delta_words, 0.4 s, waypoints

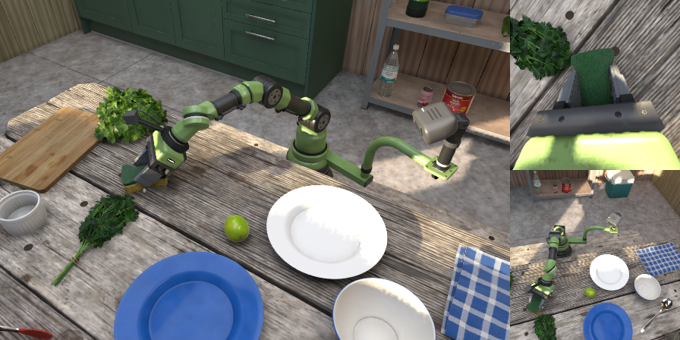R -250 596 648, -71 68 -20, -27 -1 96, 46. Camera 626, 0 67 74, 100 0 0

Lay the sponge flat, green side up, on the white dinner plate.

R right 6 down 2 away 30 cw 2 tipright 1 close 1
